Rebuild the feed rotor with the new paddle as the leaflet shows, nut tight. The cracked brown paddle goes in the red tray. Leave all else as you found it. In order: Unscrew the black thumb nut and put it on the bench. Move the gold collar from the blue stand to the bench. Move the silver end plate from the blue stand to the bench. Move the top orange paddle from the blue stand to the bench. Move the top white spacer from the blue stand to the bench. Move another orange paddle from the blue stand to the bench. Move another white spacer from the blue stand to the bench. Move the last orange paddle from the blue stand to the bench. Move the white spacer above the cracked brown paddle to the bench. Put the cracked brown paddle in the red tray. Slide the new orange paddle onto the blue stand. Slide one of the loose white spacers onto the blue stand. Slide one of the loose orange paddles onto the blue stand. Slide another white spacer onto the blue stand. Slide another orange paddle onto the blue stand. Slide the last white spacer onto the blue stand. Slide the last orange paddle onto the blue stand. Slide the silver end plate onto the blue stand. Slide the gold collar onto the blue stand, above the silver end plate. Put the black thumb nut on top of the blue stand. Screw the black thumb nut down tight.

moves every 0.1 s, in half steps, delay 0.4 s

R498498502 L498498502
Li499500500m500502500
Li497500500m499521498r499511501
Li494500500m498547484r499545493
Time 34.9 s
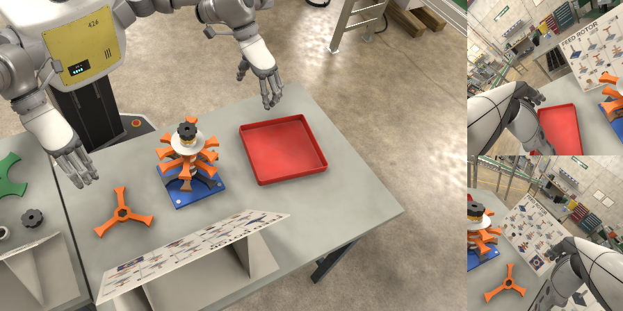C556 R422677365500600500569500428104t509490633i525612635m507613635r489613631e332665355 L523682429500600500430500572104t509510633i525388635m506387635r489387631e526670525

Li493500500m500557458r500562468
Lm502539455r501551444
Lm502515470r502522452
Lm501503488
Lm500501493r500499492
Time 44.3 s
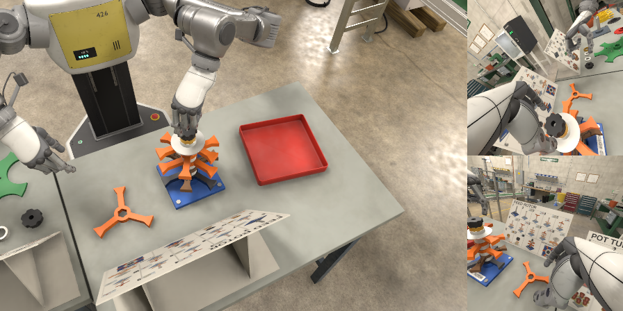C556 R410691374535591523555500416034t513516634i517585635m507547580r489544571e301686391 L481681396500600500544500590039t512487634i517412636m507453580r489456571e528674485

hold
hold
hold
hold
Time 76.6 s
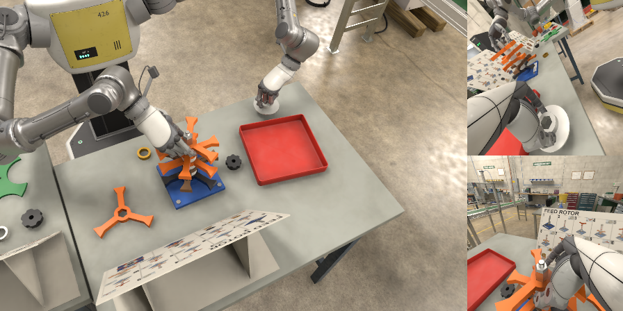C556 R480699395548584526548500412037t513514634i517588636m507547580r489543571e364689384 L541740470499600500572501569024t514478634i516425635m507451567r489454560e533654559

Lt500478495
Lt499478495
Lt499478495
Lt499478495
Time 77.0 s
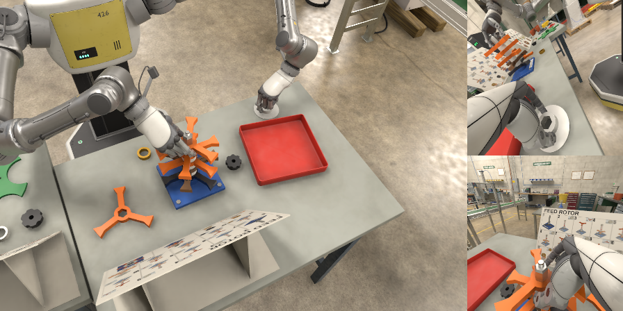C556 R480699395548584526548500412037t513514634i517588636m507547580r489543571e364689384 L541742470500600500572500569024t514478634i516425635m507451567r489454560e534654558

Lt499478495
R496498501 L496498501t499478495
Lt499478495
Lt499478495
Lt499478495
Lt499478495
Rt500501500i499497500 Lt499478495
Rt501503500i500495500 Lt499478495
R496500501i500495500 Lt498478495i504522494
Ri500494500 Lt498478495
Rt500502500i500494500 Lt498478495
Rt501503500i500494500 Lt498478495
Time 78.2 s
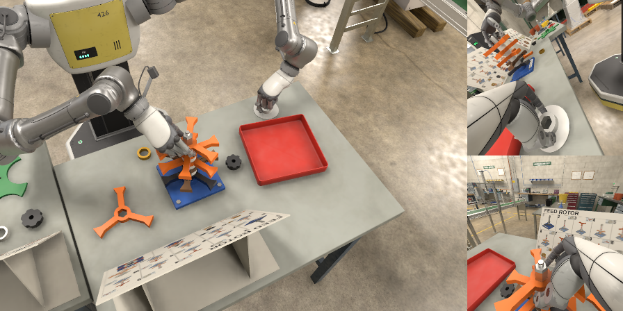C556 R480699395548584526548500412034t513516634i516584636m507547580r489543571e364689384 L541742470500600500572500569024t514478634i516425635m507451567r489454560e534654558

Rt501504500i500494500 Lt498478495i502521494
Rt501504500i500499500 Lt498478495
Rt500501500 Lt498478495
R498498502t500507499i501490498m500500499 Lt498478495
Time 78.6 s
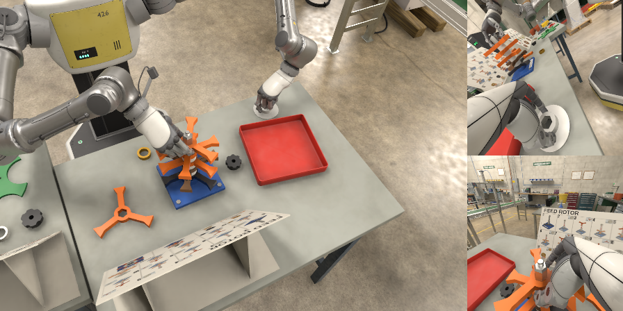C556 R480699395548584526548500412028t513519634i516578636m507547580r489543571e364689384 L541742470500600500572500569024t514478634i517425635m507451567r489454560e534654558

Rt501515497i502481495m500500497r500500497 Lt498478495
Rt501521495i503475493m500500496 Lt498478495
Rt501521495r500500497 Lt498478495
Rt501521496m500500497r500500497 Lt498478495
R496486503t501521496m500500497r500500497 Lt498478495
R496462503t501521496m500500497r500500497 Lt498478495
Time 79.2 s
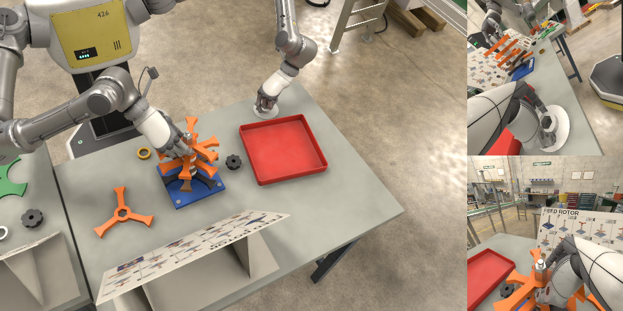C556 R480699395548584526548500412025t514521634i516576635m507547577r489543569e364689384 L541742470500600500572500569024t514478634i517425635m507451567r489454560e534654558

R496438503t501521495m500500497r500501497 Lt498478495
R496426503t501521495m500500497r500501497e517462504 Lt498478495
R492424501t501521495m500500497e517464504 Lt498478495
R480426501t501521495m500501497r500501498 Lt498478495
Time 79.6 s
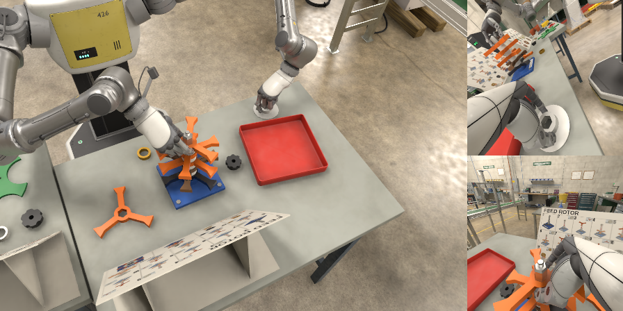C556 R480696395548584526548500412025t514521634i516576635m507547573r489543565e365687384 L541742470500600500572500569024t514478634i517425635m507451567r489454560e534654558

R457450496t501522495 Lt499478495
R424490495t501522495r500501499 Lt499478495
R400522492t501522495m500501499r500501499 Lt499478495
R394532493t501522495 Lt499478495
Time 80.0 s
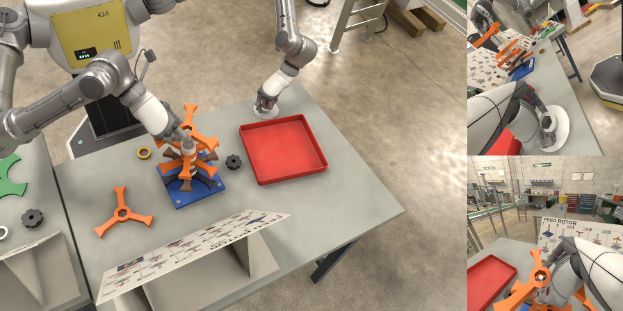C556 R478680395548584526548500412025t514521634i516576635m507547569r489545562e366678385 L541742470500600500572500569024t514478634i517424635m507451567r489454560e534654558

R398540496t501522495 Lt499478495
R405552500t501522495 Lt499478495
R414564504t501522495e412556507 Lt499478495
R423576511t501522495 Lt499478495
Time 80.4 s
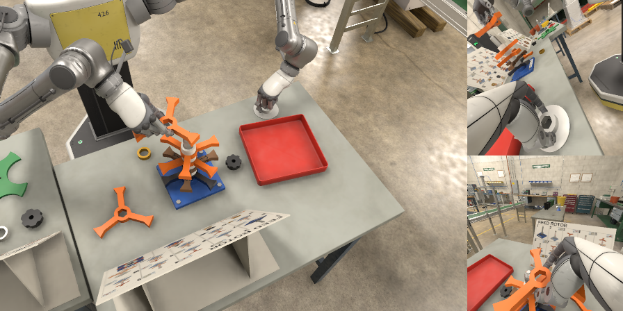C556 R462681394549584525547499412026t514521634i516576635m507549568r489546560e349682382 L541742470500600500572500569024t514478634i517425635m507451567r489454560e534654558

R438586517t501522495 Lt499478495
R451594521t501522495 Lt499478495
R459598524t501522495 Lt499478495
R468600527t501522495 Lt499478495
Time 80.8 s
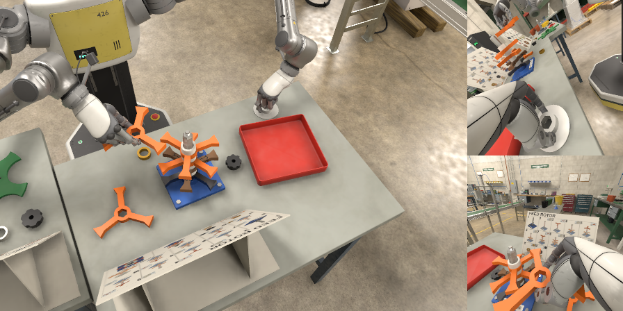C556 R441696394549584525547499412026t514521634i516576635m507549567r489546560e329692383 L541742470500600500572500569024t514478634i517425635m507451567r489454560e534654558

R472600528502500502500t501522495 Lt499478495
R474598528t501522495 Lt499478495
R477590522t501522495 Lt499478495
R486580514t500522495 Lt499478495
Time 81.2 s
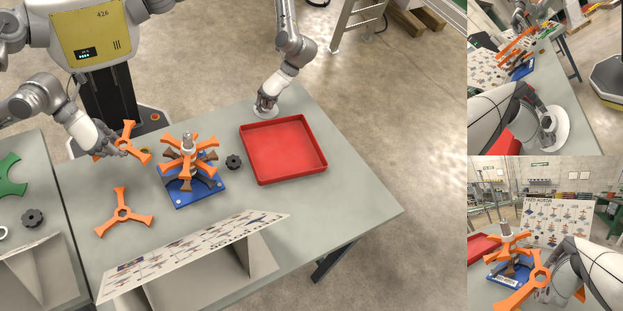C556 R433714399548584525548499412026t514521634i516576635m507549567r489546560e316704387 L541742470500600500572500569024t514478634i517425635m507451567r489454560e534654558

R491564507t500522495 Lt499478495
R494542503t500522495 Lt499478495
R498522502t500522495 Lt499478495
Rt500522495 Lt499478495
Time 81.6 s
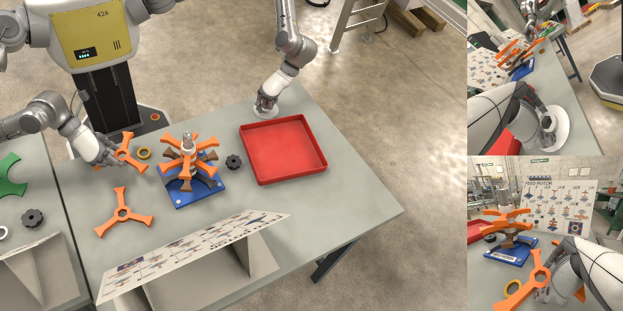C556 R428737404548584526548500412026t514521634i516576635m507549567r489546560e309715393 L541742470500600500572500569024t514478634i517425635m507451567r489454560e534654558

Rt500522496 Lt499478495
R498500500t500522496 Lt499478495
Rt500522495 Lt499478495
Rt500512498i502487497 Lt499478495
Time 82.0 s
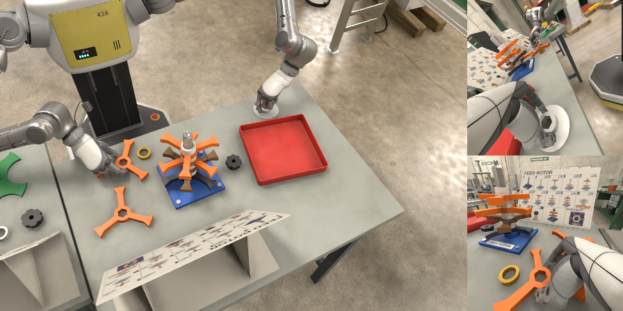C556 R428743404548584526548500412026t514521634i516576635m507549567r489546560e308718395 L541742470500600500572500569024t514478634i517425635m507451567r489454560e534654558

R496498501t500501500i500499500 Lt499478495
Rt500499500i500501500 Lt499478495
R498498500498500498500 Lt499478495
Rt500499500i500500499 Lt499478495
Rt500499500 Lt499478495
Rt499495500i500504500 Lt499478495
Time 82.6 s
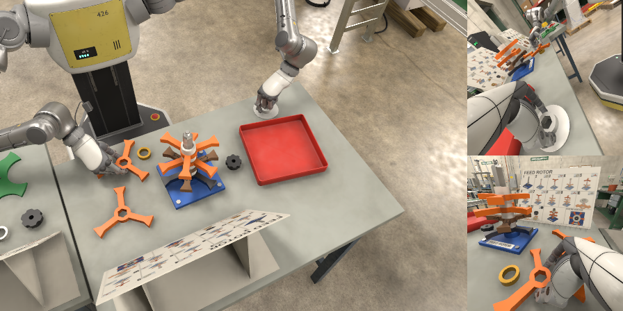C556 R428743404548584526548501412028t513519634i516578636m507549567r489546560e308718394 L541742470500600500572500569024t514478634i517425635m507451567r489454560e534654558

Rt499493500i500509501m500499505r500498505 Lt499478495
R492490499t499493500m500498508r500497507e500500502 Lt499478495
R483470492i500503500m500498508r500498508 Lt499478495
R486448486500498500500t500501500m500500506r500500506 Lt499478495
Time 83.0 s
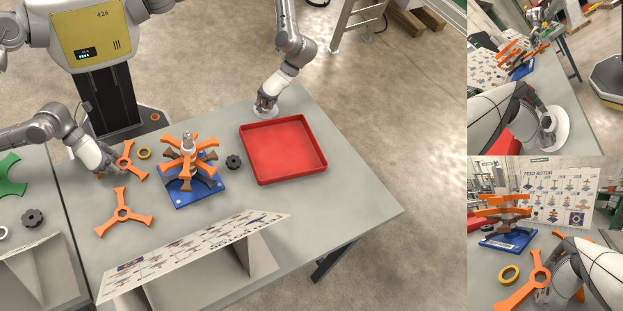C556 R428743404548584526548500412029t513518634i516578635m507549567r489546560e308718395 L541742470500600500572500569024t514478634i517425635m507451567r489454560e534654558

R503428481500496500500t500504500m500500504 Lt499478495
R530418482500492500500m500500503r500500502 L498498500t499478495
R552420484500490500500 Lt499478495
R567424486500488500500t500501500 Lt499478495
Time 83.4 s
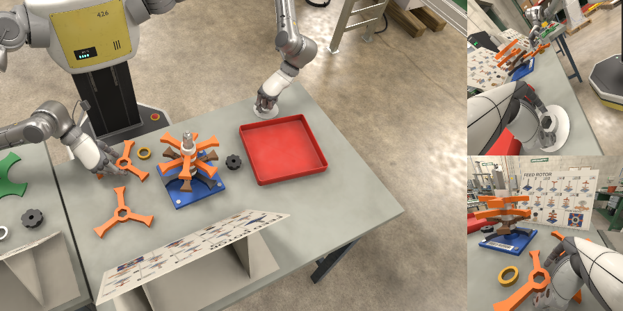C556 R426739403548584526548500412039t512511634i516586636m507547576r489543568e306714394 L541742470500600500572500569024t514478634i517425635m507451567r489454560e534654558

R573428487500488500500 Lt499478495
R575430487500490498500 Lt499478495
R575434487500490498500 Lt499478495
R579438485500488498500 Lt499478495
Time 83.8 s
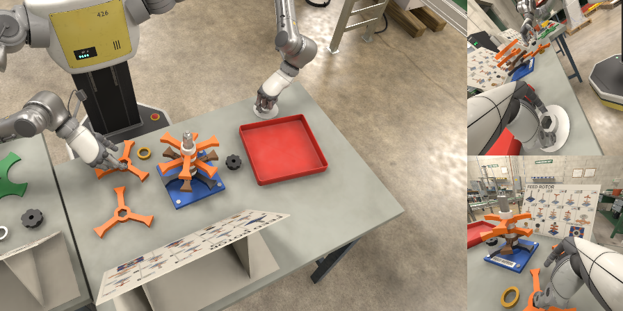C556 R436720399545584529554500416035t513515634i516586636m507547580r489543571e318705387 L541742470500600500572500569024t514478634i517425635m507451567r489454560e534654558

R583442484500488498500 Lt499478495
R585448484500490498500e597478498 Lt499478495
R587454485500490498500 Lt499478495
R583472490498492498500 Lt499478495
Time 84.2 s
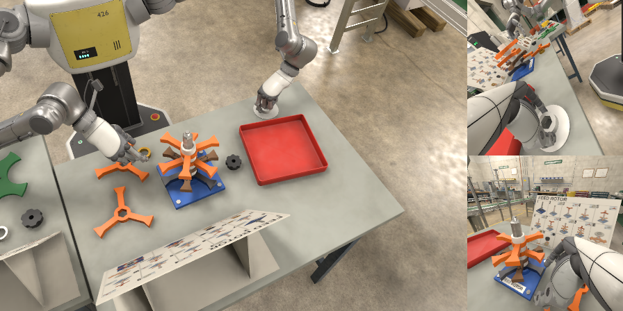C556 R453706396543584534561500421035t513516634i516586636m507547580r489543571e337698383 L541742470500600500572500569024t514478634i517425635m507451567r489454560e534654558

R569502502498496498500 Lt499478495
R550522513500498498500 Lt499478495
R529532516 Lt499478495
R512528512 Lt499478495
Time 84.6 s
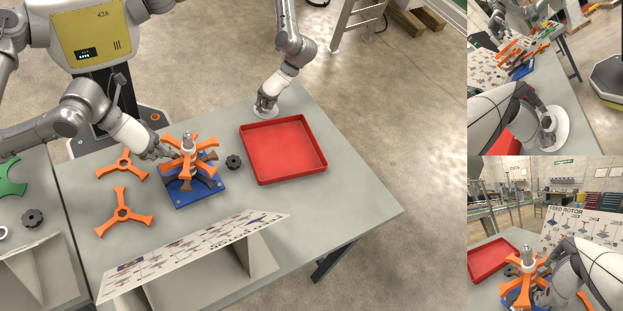C556 R472697393539584537568501426035t513516634i516586636m507547580r489543571e357692383 L541742470500600500572500569024t514478634i517425635m507451567r489454560e534654558

R503514508 Lt499478495
Lt499478495
Lt499478495
Lt500478495
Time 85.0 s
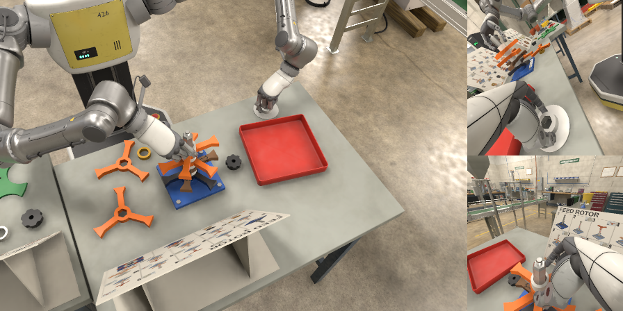C556 R480702395539584538569501427035t513516634i516586636m507547580r489543571e363695385 L541742470500600500572500569024t514478634i517425635m507451567r489454560e534654558

Rt500502500i500497500 Lt500488498i501512498
R496500501t500503500i500495500 L498496500t500499500i500501500
Rt500503500i500495500 Lt500501500i500499500
Rt500503500i500494500
Rt500503500i500494500 Lt500501500
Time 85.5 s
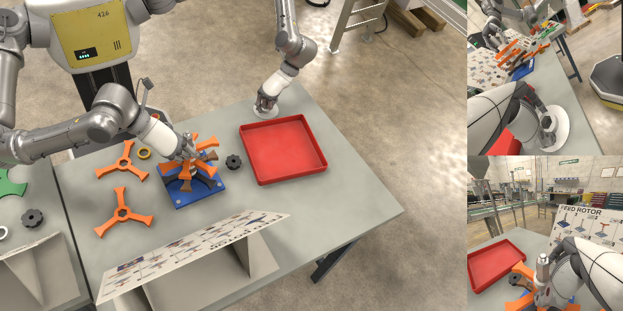C556 R481703396539584537568500427033t513517634i516584636m507547580r489543571e363695385 L541742470500600500572500569025t514479634i517424636m507451567r489454560e534654558

Rt500504500i500494500 Li500499500
Rt501504500i500494500 Lt499504500i500496500
Rt501504500i500497500 Lt499507500i500490500m500501505r500502505
Ri500495499 L498486500t499506500m500502508r500503507
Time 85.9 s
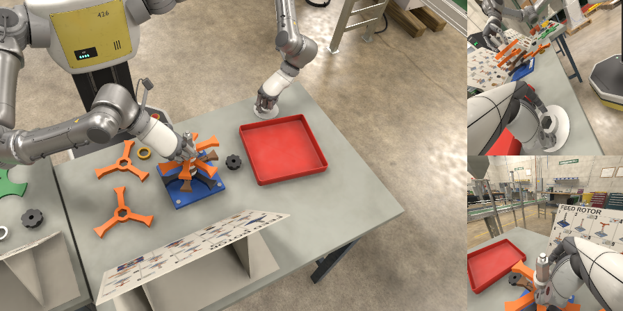C556 R481703396539584537568500427026t513520634i516578636m507547580r489543571e363695385 L541742470500600500572500569028t513481634i517422636m507451567r489454560e534654558

Rt501511498i502488497m500500498r500500498 L501464496t500502500m500501509r500502507
Rt501519495i503480494m500500496r500500497 L498442484500496500500m500500506r500501505
Rt501522494i503478493r500500497 L485428468498486500500i499500500m500500504r500500504
Rt502522494i503477493m500500497r500500497 L471428456498476502500m500500503
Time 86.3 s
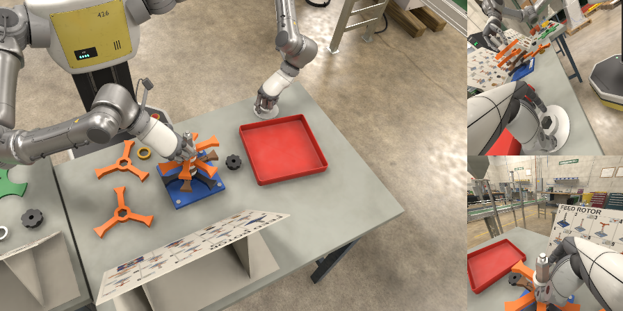C556 R481703396539584537568500427023t514522634i516575636m507547580r489543571e363695385 L541741470500600500572500569037t512487634i517414636m507453572r489456565e533654558

Rt501522495m500500497r500500497 L460438449496470503500
R498486500t501521495m500500497r500500497 L452448444494466501500
R496462501t501522495m500500497r500501497 L449450443494466501500
R496438503t501522495m500500497r500501497 L447450443494466503500
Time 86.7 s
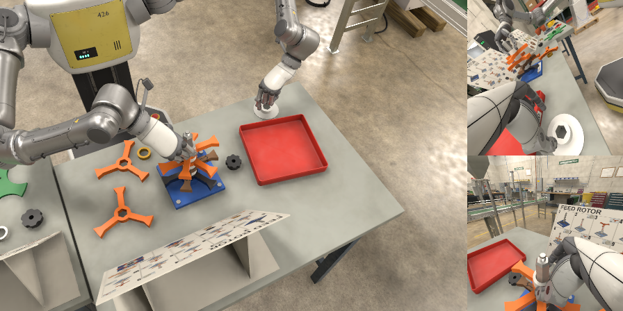C556 R481703396539584537568500427020t514524634i516574635m507547576r489544567e363695385 L539728463499600499565501576038t512486634i516412636m507453579r489457571e532652560

R496426503t501522495m500500497r500501497 L447452443495464505500e499480478
R496420501t501522495m500501497 L449456443495464505500
R496420501t501521495r500501498 L449458441495466507500
R484434498t501522495m500501498 L447462441495468511500
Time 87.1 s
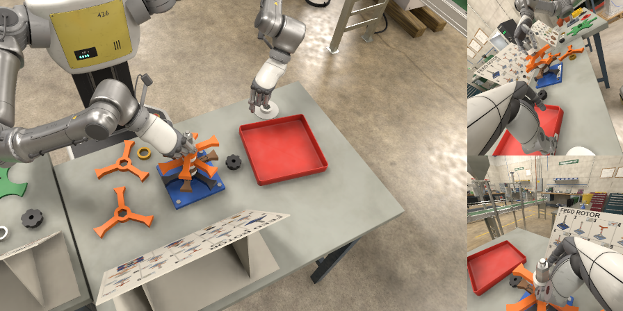C556 R481697396539584537568500427021t514524634i516573635m507547571r489544563e364691384 L529717451498600496544504590038t512486634i516412636m507453580r489457571e532649559

R456464488500504498500t501522494m500501499r500502499e475492492 L449466441496468515500
R428500480500506498500t501522494e441520486 L449470441496468517500
R413534474500508500500t501522494 L449476443496470517500
R409554475500508500500t501522494 L454480446499472518500
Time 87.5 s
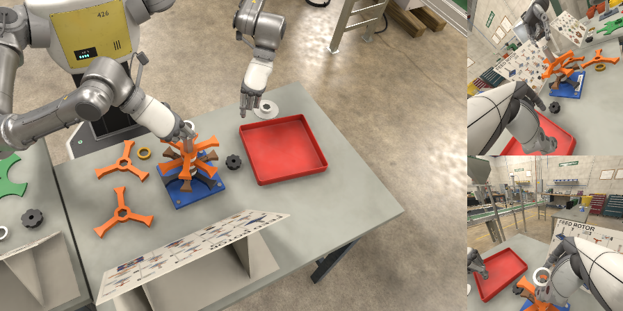C556 R479680395540584537568500427021t514523634i516573635m507548568r489546560e366680384 L517707436493599493516508598038t512486634i516412636m507453580r489457571e532645552

R412562476500508500500t501522495 L456482448499472522500e500482443
R414568478500508502500t501522495 L458488447497474525500e500486445
R416570478500508502500t501522495 L458492449497474525500e501494447
R418572477500508502500t501522494 L459492451497474525500e501500447
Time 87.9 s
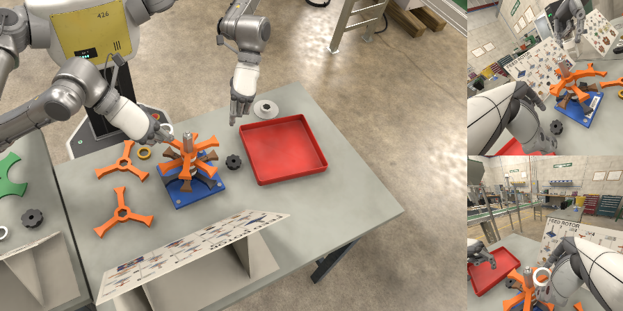C556 R461688390543584534563499423022t514523634i516573635m507549568r489547560e349686382 L507702423481598489492509599038t512486634i516412636m507453580r489457571e532641542

R418572477502508502500t501522494e412552521 L461492451497476525500e499502450
R418570477502508500500t501522494 L461494451497476525500
R420572477500508500500t501522495 L457498452498476527500
R420572479500508502500t501522495 L455506456497478523500
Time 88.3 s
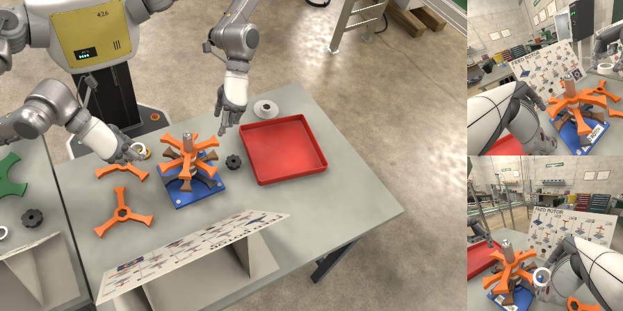C556 R445701385544584531559499419022t514523634i516573635m507549568r489547560e329696383 L498701413468593484474507596038t512486634i516412636m507453580r489457571e532639531

R420572479500508502500t501522495 L458522462498484516500
R422572479500508500500t501522494 L463534471499490510500
R424570479500508500500t501523494 L471534482499494504500
R435570485500506502500t501523495 L481526493
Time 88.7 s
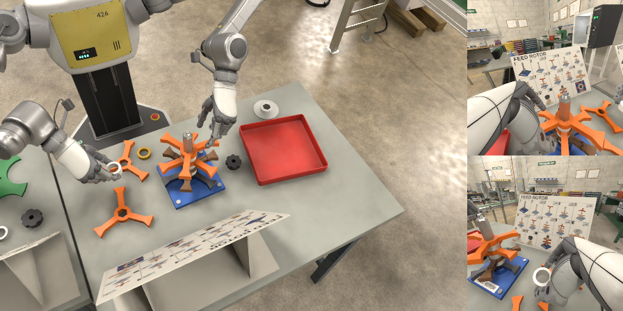C556 R426719379546584529553500415022t514523634i516573635m507549568r489547560e309705390 L488701401454586476456501590038t512486634i516412636m507453580r489457571e532642520

R458568492500504502500t501522495 L492512499
R479558495t501522494
R494542499t501523494
R498524502t501523494
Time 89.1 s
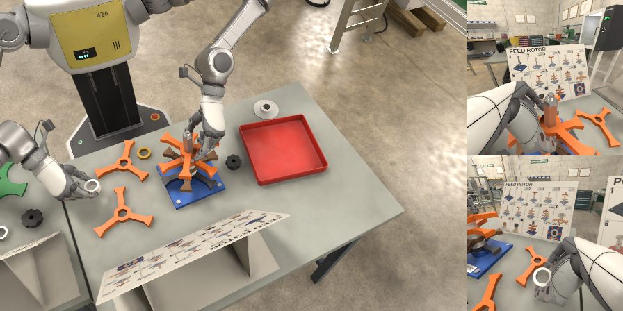C556 R412733375547584526549500413022t514523634i516573635m507549568r489547560e292709399 L482707397453584474452500588038t512486634i516412636m507453580r489457571e533647512

Rt501522494
Rt501522494
R500498502t501522495
Rt501522495
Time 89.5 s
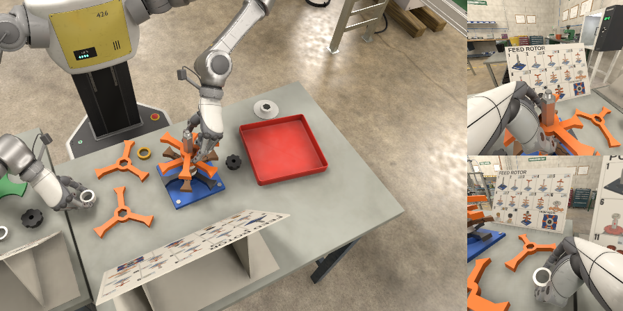C556 R409743374547584526548500412022t514523634i516573635m507549568r489547560e289713403 L482708397452584474452500588038t512486634i516412636m507453580r489457571e533648512

Rt501522495
Rt501523495
R503496504t501523494
R505498503t501523494 L503500504
R502498502t501523494
Rt501523494 L500498502
Rt501523494
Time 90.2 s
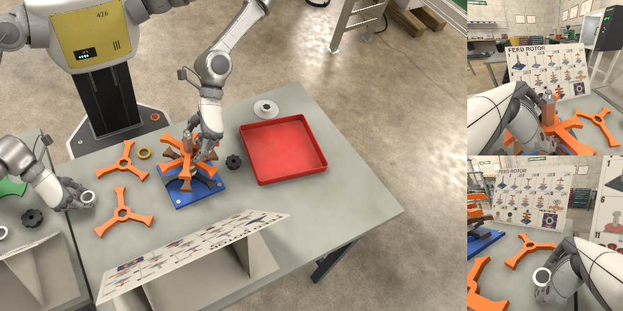C556 R410743374547584526548500412022t514523634i516573635m507549568r489547560e289713403 L482708397452584474452500588038t512486634i516412636m507453580r489457571e533648512

R498498502500500498500t501518496i503482495 Lt500501500i500501500
Rt500507499i501493499 L500500502t500497500i500505500
R500496502t500499500i499500500
Ri500501500 Li500506500
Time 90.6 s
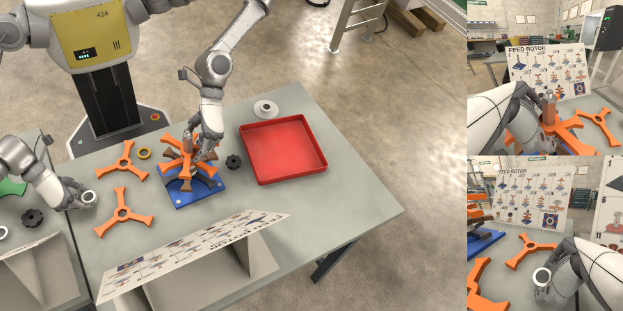C556 R410743374547584526548500412022t514523634i516573635m507549568r489547560e289713402 L483708397452584474452500588038t512486634i516412636m507453580r489457571e533648512

Lt500498500i500506500
Rt500499500i500501500 Lt500498500i500506500
R498498502t500498500i500502500 Lt500497500i500507500
Rt499494500i500508500m500499503r500499503 Lt500496500i500502500
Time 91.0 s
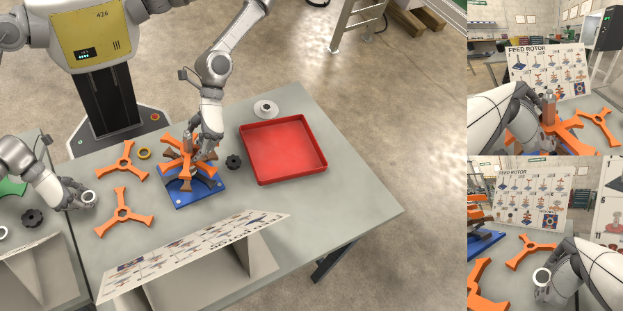C556 R410743374548584526548500412025t514521634i516575636m507549568r489547560e289713403 L483708397452584474452500588032t513484634i516418636m507453580r489457571e533648512

R498496502t499493500i500510500m500498507r500499505 L499500504t501495500
R490478497t499496500m500498508r500499506 Lt500499500i500504499
R485456492t500499500m499500507r500499506 Lt500493499i501513498m500500499r500500499
R506442497500498500500t500501500m499501505r500498505 Lt501485497i503521495m500500496r500500497
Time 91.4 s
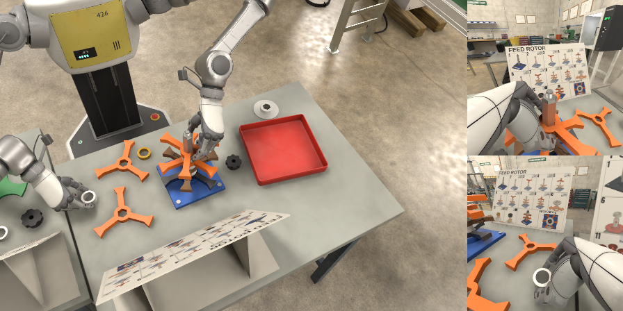C556 R410743374548584526548500412029t513519634i516579636m507548569r489547561e289713403 L483708397452584474452500588028t513481634i516422636m507453580r489457571e533648512

R537434507500494500500r500498504 Lt502479495i504526492
R569438516500490500500t500501500m500500502e572496455 Lt501480495m500500497r500500497
R584448522500490500500e590504453 L498496502t501480496i503525493m500500497r500500497
R591456527500490500500 L498474502t501480495m500500497r500500497e492478499
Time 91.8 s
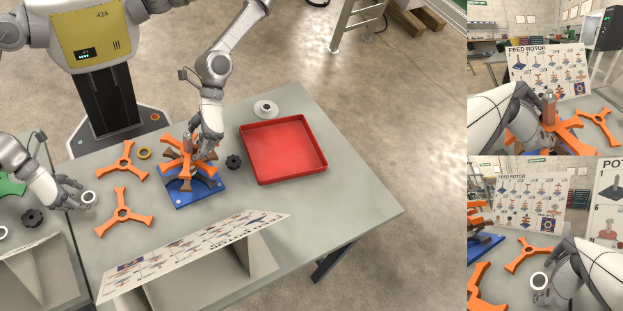C556 R409735373548584526548500412036t513515634i516586636m506547578r489545569e289709401 L483708397453584474452500588025t514479634i516423636m507453578r489457570e533648512

R591454529498490500500 L499448504t501479495m500500497r500499497e487460506
R589454528498492500500 L499430504t501479495m500500497r500499497
R591454527500492500500 L499422504t501479495m500500497r500499497
R593456529500490500500 L499418504t501479495m500500497r500499497
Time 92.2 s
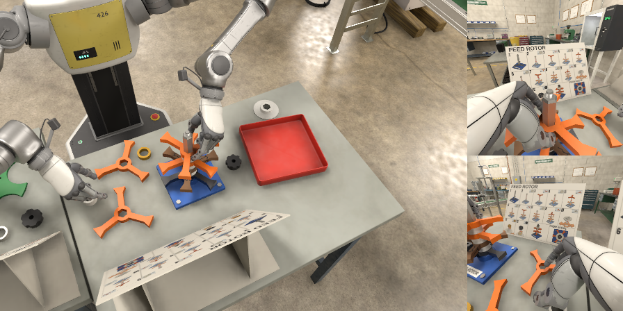C556 R426724377546584530555500416035t513516634i516586636m506547580r489543571e306708392 L483707397452584474452500588025t514479634i516424636m507453574r489456566e532647512

R593456527498490498500 L499418504t501479496m500499497
R591458527498492498500 L507420505500498500500t501479496r500499498e479460511
R591460529500492498500 L519428505500496500500t501479495r500499499
R593466529500490498500 L552458509500488500500t501478495i504523493
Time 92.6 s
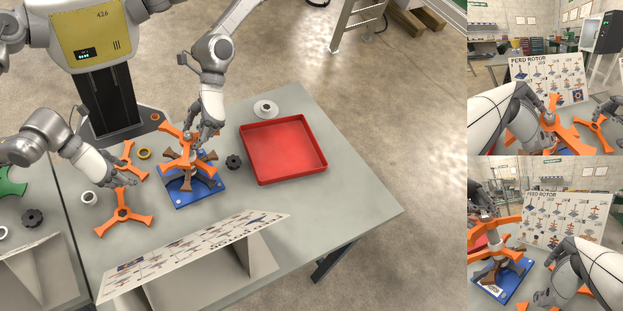C556 R446714383543584533560501420035t513516634i516586636m506547580r489543571e327704385 L483691397452584474452500588024t514479634i515424636m507453570r489455562e529637515

R593478527498492498500 L585494512500480500500t501478495
R577500527498494498500e576502509 L603516515500476500500t501478495
R559522530e556518512 L605520515500476498500t501477495
R536532525 L598524510500476498500t501477495
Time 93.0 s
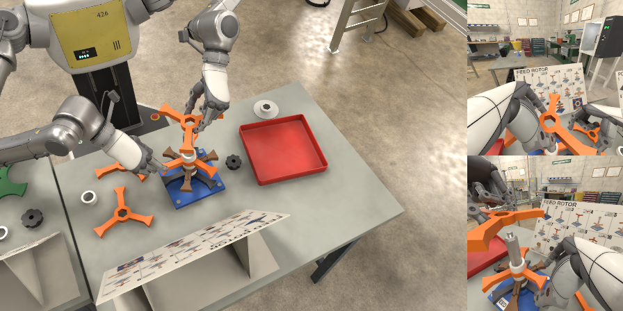C556 R469706390540584537567500426035t513516634i516586636m506547580r489543571e349699383 L491677398454584471447500585026t514480634i516425636m507452568r489454560e527632520

R519532518500500498500 L593532503500474500500t501477495e508518503
R505520509 L590542491500474500500t501477495
R499506504 L584552482500474498500t501477495
L577560473500472498500t501477495
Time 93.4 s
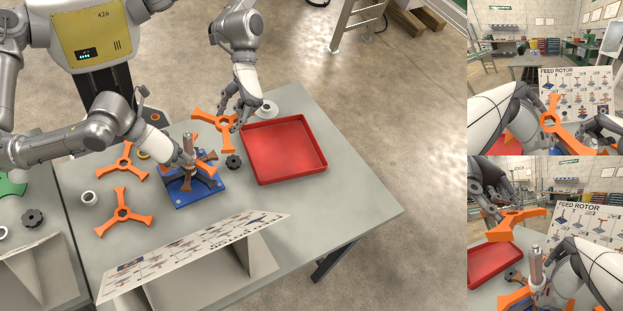C556 R480709395539584537569500427035t513516634i516586636m506547580r489543571e362700385 L512682400459584464434500575026t514480634i516425636m507452568r489454560e530636527

L570566466500472498500t501477495
L561570459500474498500t501477495
L554574454498474500500t501477495e504540433
R498498500 L550576452498474500500t501477495e502544429
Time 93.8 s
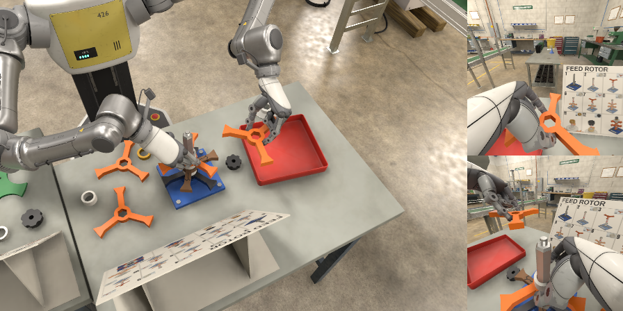C556 R481712396540584537569500427035t513516634i516586636m506547580r489543571e362702385 L533695395468584456419500559026t514480634i516425636m507452568r489454560e532642524

L545576451500476498500t501477495e499552425
L545580449500476498500t501477495e495558422
L545578447498476498500t501477495e491562421
L543578449498476498500t501477495e486566419
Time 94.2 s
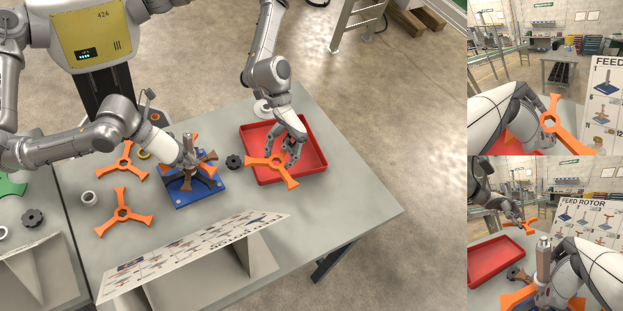C556 R481712396540584537569500427035t513516634i516586636m506547580r489543571e362701385 L545710387475584452411499545026t514480634i516425636m507452568r489454560e533650511

L540578454498476498500t501477495e481564422
L527574466498482498500t501477495
L513566480498490498500t501477495
L503548492t501477495
